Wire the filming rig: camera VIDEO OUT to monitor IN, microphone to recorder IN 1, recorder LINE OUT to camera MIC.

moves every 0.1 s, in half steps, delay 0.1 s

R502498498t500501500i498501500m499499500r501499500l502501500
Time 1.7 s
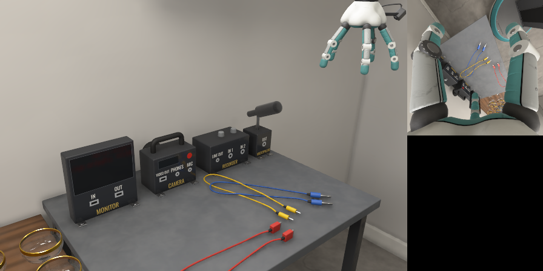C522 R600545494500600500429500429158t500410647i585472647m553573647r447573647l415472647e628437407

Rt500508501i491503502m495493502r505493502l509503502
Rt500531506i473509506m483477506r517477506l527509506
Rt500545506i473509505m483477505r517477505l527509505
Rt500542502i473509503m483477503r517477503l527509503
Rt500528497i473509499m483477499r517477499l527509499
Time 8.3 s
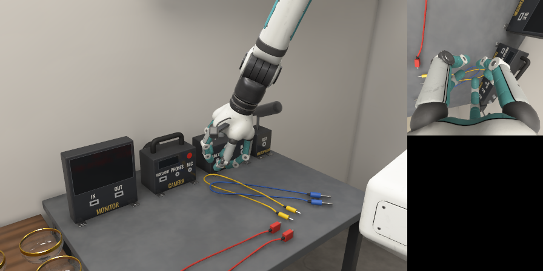C522 R509599455469592524512479597041t500471647i515495647m516521647r482525647l471490647e564454403

R497532494497582510500
R499526496500582512500
R502522498502584512500
R502514500504584515500
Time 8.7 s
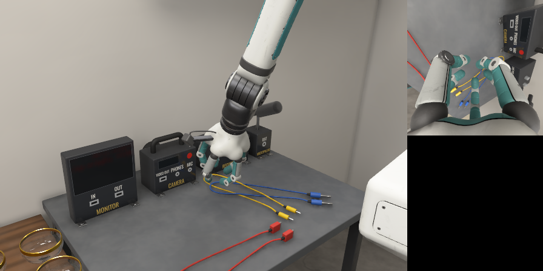C522 R509606454481591538567484572041t500471647i515495647m516521647r482525647l471490647e556458402

R504510497508582515500
R507508493510580513500
R508506487512578514500
R509504481512576514500
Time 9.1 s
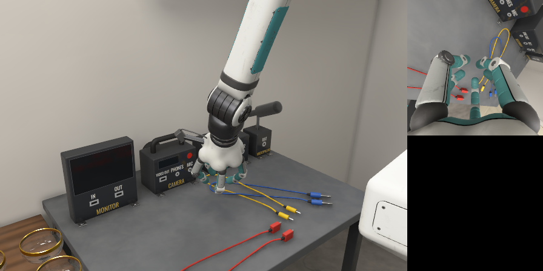C522 R510608453499587549598491519041t500471647i515495647m516521647r482525647l471490647e548463398

R511500477512572514500
R514500470513568512500
R515500466515564510500
R515502460515562508500
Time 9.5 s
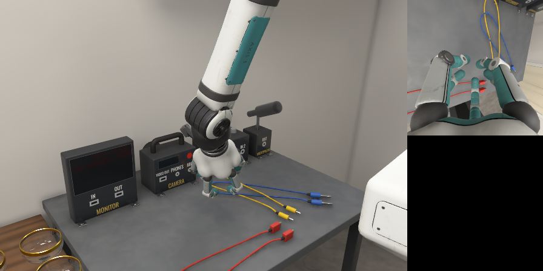C522 R513609448518583553594501467041t500471647i515495647m516521647r482525647l471490647e542466394

R516500458513556506500
R518500456514552504500
R516500456512548504500
R516498458512542504500
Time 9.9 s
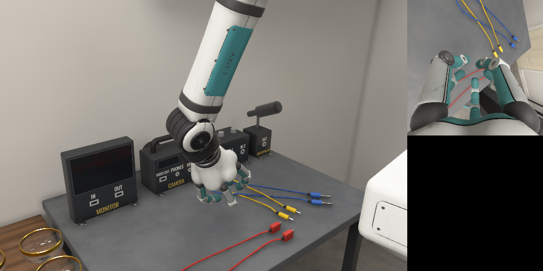C522 R517609439536578551573510432041t500471647i515495647m516521647r482525647l471490647e537470389

R513498459512538502500
R513498461510534501500
R511498465508528501500
R510496471506522501500
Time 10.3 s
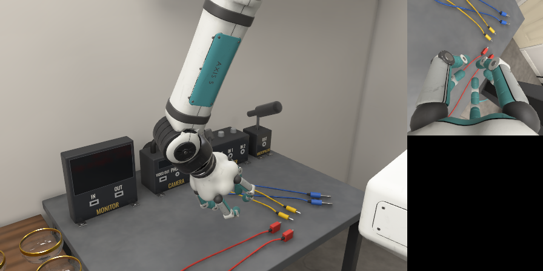C522 R519609430548575545552518416041t500471647i515495647m516521647r482525647l471490647e535472386

R509498475506518499500
R509498481504514499500
R506498487502510500500
hold
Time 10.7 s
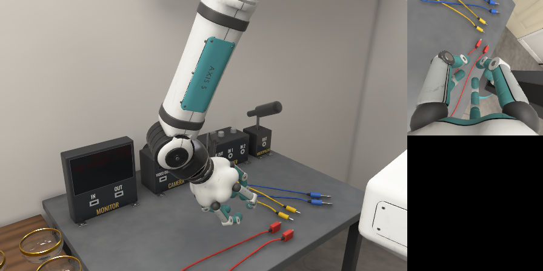C522 R521609425554573542541521411041t500471647i515495647m516521647r482525647l471490647e533473385

R502498498500502500500
hold
hold
hold
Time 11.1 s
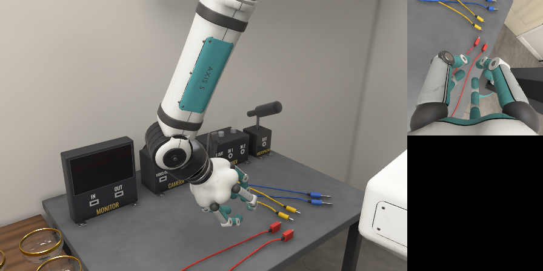C522 R521609424554573541539521411041t500471647i515495647m516521647r482525647l471490647e533473385

R504498501
hold
R506498503
hold
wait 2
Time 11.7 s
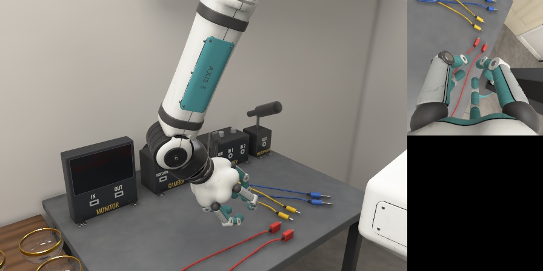C522 R521609424554573541539521410041t500471647i515495647m516521647r482525647l471490647e533473385

R513506508
R526514518
R540524530
R550530535
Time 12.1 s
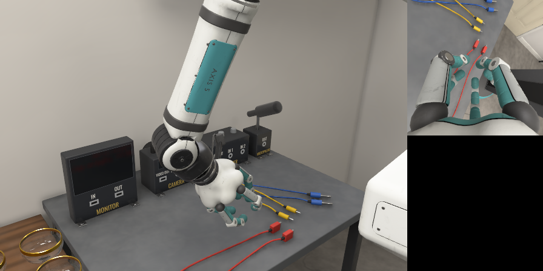C522 R525612428554573541539521410041t500471647i515495647m516521647r482525647l471490647e534474388

R552532537
R548530535500502500500
R539524527
R528516520
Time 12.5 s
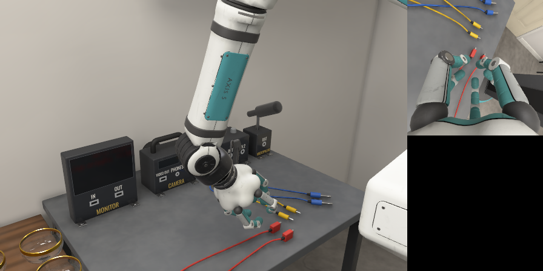C522 R535619435555573540538521410041t500471647i515495647m516521647r482525647l471490647e534478395

R515508510
hold
hold
hold
hold
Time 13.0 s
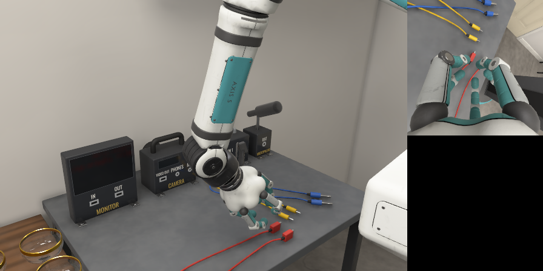C522 R537620437555573540539521410041t500471647i515495647m516521647r482525647l471490647e534478396

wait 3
R517510510500498500500
R533524523500496500500
R548536533500494500500
R554542537
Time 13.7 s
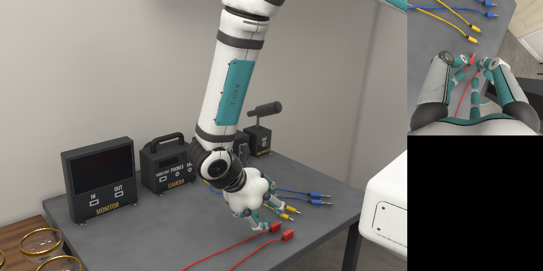C522 R541623440554573541540521411041t500471647i515495647m516521647r482525647l471490647e535481401

R542540530500496502500
R526534520
R508518513
R496502514502500500500
